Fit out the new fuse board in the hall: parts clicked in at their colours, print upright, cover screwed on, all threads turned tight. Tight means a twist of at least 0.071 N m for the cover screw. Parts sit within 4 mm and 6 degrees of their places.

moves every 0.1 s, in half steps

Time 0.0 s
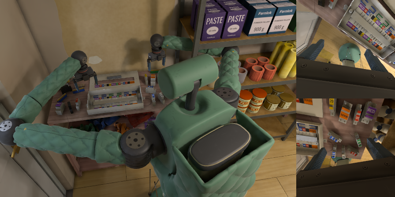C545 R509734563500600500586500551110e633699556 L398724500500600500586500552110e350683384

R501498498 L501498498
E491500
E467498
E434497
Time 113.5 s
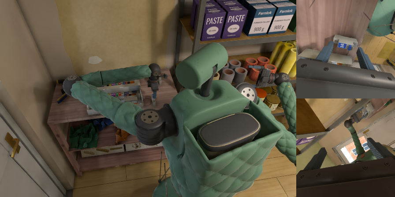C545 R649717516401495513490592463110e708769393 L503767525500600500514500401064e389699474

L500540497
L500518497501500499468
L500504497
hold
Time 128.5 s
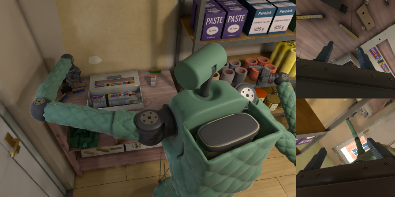C545 R649716516401495513490592463110e708769393 L354760551502600500571499570064e366692426

L377500523500534503500
L406496519501526501500
L440496514501518501500
L472496505
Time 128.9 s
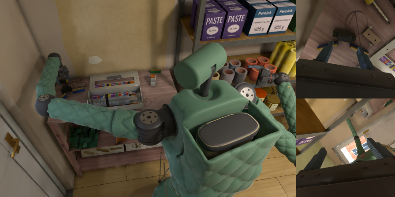C545 R649717516401495513490592463110e708769393 L334761555502600500584498555064e368694433

hold
hold
hold
hold
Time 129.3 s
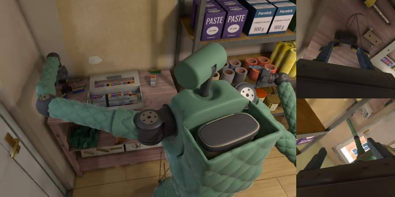C545 R649717516401495513490592463110e708769393 L333760555501600500584499554064e368694434

hold
L503496500
L504494501
hold
hold
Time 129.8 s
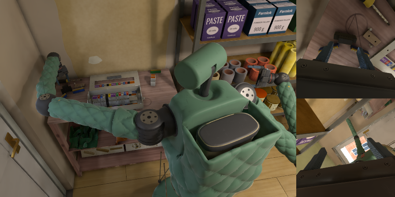C545 R649717516401495513490592463110e708769393 L333760555501600500584499554064e368694434

hold
L499514501500498503500
L494530506501494504500
L497548506
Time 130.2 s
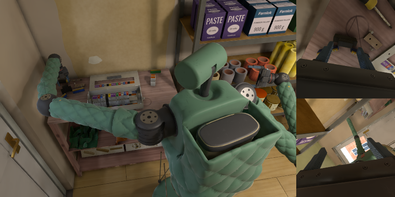C545 R649717516401495513490592463110e708769393 L332765556499600500583500556064e368695435

L500554500500498500493
L501540499500500500500
L501518499500500500473
L501502499
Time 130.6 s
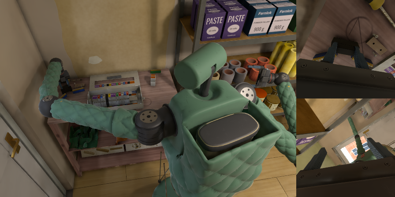C545 R649717516401495513490592463110e708769393 L332772557500600500583500556044e369699437

hold
hold
L503496497
L503480497
L501454499e501480507
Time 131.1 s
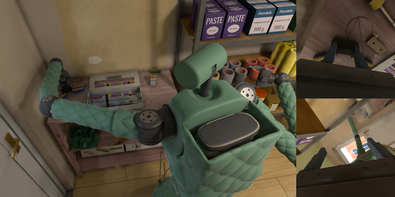C545 R649717516401495513490592463110e708769393 L332772556500600500583500556044e369699436

L501416499e500464500
L507394496501502501500e497460497
L530406493500512500500e497468489
L557432489500524500500
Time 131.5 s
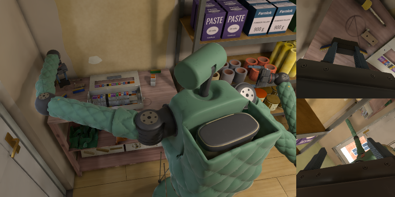C545 R649716516401495513490592463110e708769393 L334753556499600501584500554044e368691433

L595470483500542500500
L622488476500554500500
L640498472499562499500e490498470
L643498472499564499500e495496477
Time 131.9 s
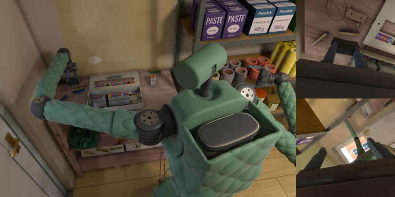C545 R649717516401495513490592463110e708769393 L357750552499600501598501521044e365690425

L647496473499566499500e496500484
L643498472499564499500e499504493
L646498472499564499500e500502500
L645500473499564499500e503502509
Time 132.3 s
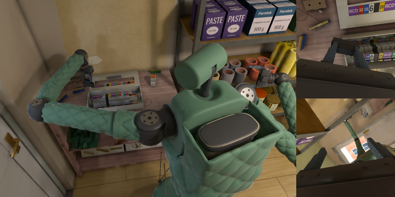C545 R649717516401495513490592463110e708769393 L387750546499600501597501475044e365689422

L646500472499564499500e503502517
L646498472499564499500e505502526
L643498472499564499500e507502533
L645498473500564497500e510502541
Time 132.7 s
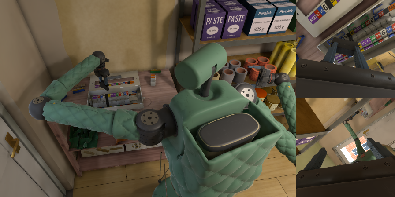C545 R649717516401495513490592463110e708769393 L417750540499600500575501434044e365689425

L645498473500564497500e512502550
L643498472500564500500e515504558
L637500472500562500500e521504564
L630498473499558499500e522502568
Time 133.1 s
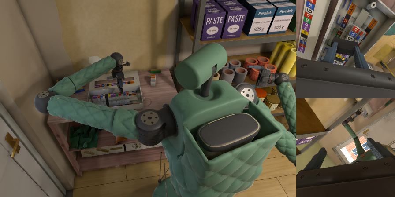C545 R649717516401495513490592463110e708769393 L447750535500600501537501407044e368689436

L595498480499542499500
L564498485499530499500
L530498490
L507498496501504499500
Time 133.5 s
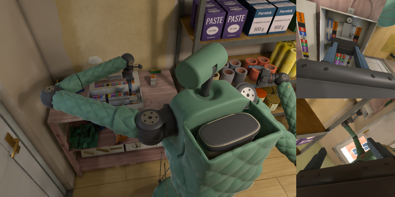C545 R649717516401495513490592463110e708769393 L461750532500600500515500401044e371690444

hold
hold
hold
hold
L497498497
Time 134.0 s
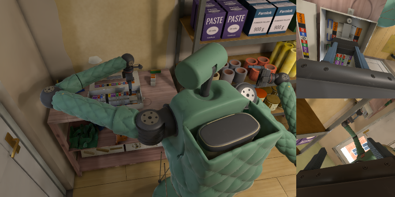C545 R649717516401495513490592463110e708769393 L461750532501600500515500401044e371690444

L496498496
hold
hold
hold
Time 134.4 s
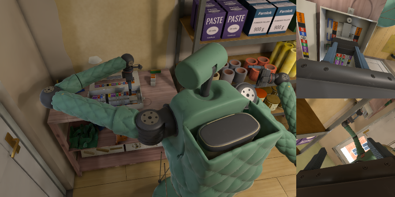C545 R649717516401495513490592463110e708769393 L461750532501600500515500401044e371690443

L500512497
L500530497
L497552497
L497564497e506524509
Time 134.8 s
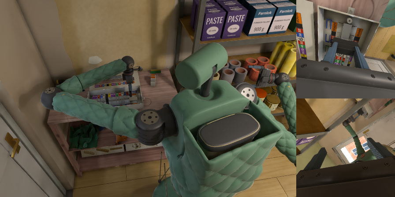C545 R649717516401495513490592463110e708769393 L461756532500600500515500401044e371693444

Re504500504 L497562497500500500500e503524506
L496546499
L496532496
L496528496
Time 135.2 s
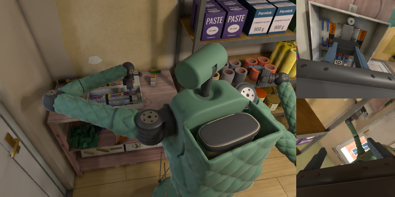C545 R649717516401495513490592463110e708769393 L461767532500600500515500401044e371697444

L497520497
L499516499
L499518496
L499520496
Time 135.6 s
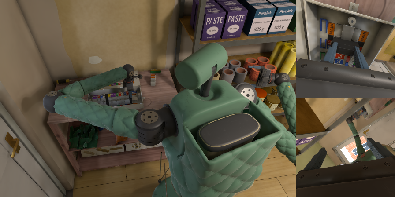C545 R649717516401495513490592463110e708769393 L460771532500600500515500401044e372699444

L499522496
L499526496
L499528496
hold
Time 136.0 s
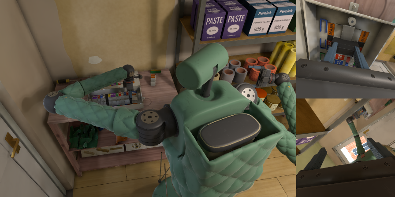C545 R649717516401495513490592463110e708769393 L460771532500600500515500401044e372700444

hold
L499514496
L499502496500500500512
L499500496
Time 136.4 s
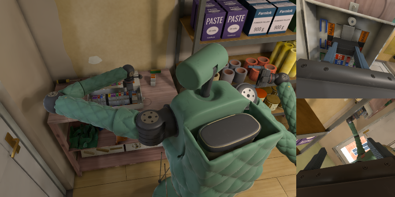C545 R649717516401495513490592463110e709769394 L460771532500600500515500401048e372700444

hold
hold
L501490496
L500476497
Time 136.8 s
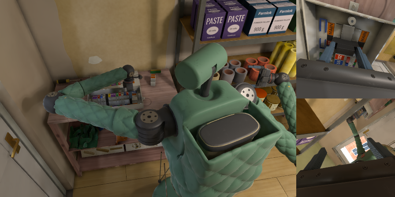C545 R649717516401495513490592463110e708769393 L460772532500600500515500401056e372700444

L501460499e501480504
Re503498506 L508446509e504472516
L518446521500502500508
L542466548500506500500
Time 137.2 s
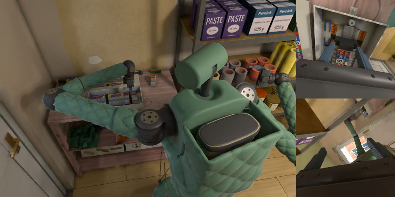C545 R649717516401495513490592463110e708769393 L462762534500600500515500401056e372695446

L567482577500508500500
L584496597500510500500e567504622
L590500603500510500500e575500625
Re503502506 L594498604500512500500e584500622
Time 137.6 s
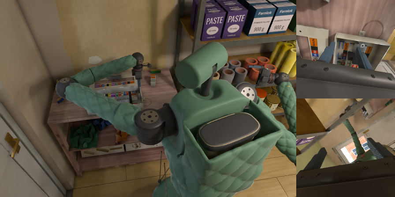C545 R649717516401495513490592463110e708769393 L478760553500600500508500400062e385694469

L591498601500512500500e591510615
Re501492504 L587492600503510500500e590502603
L580500590503508500500e585504590
L562498568503508500500
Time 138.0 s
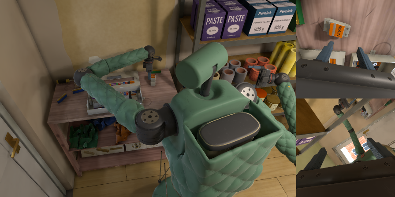C545 R649717516401495513490592463110e708769393 L497761574500600499501499400064e403695491

L539494546
L515498519501502499500
hold
hold
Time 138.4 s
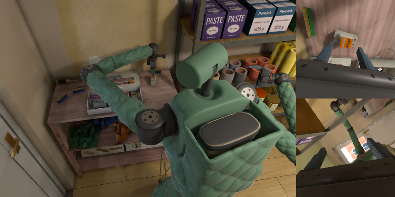C545 R649717516401495513490592463110e708769393 L502760581500600499498499400064e409696496

L499498499
L500500500
L500514500501504501500
L499530499501506501500
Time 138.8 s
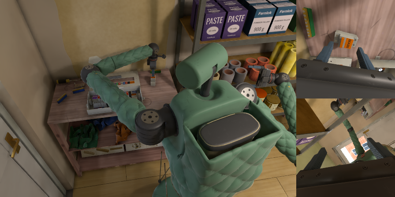C545 R649717516401495513490592463110e708769393 L503762581500600500497500400064e409696496

L497546497
L497554497500502500494
L499540496
L500518497501500499473
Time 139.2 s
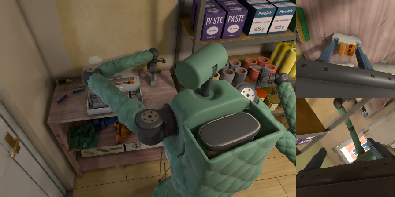C545 R649717516401495513490592463110e708769393 L502772581500600500495500400058e409702496

L500504497
hold
hold
L500498497
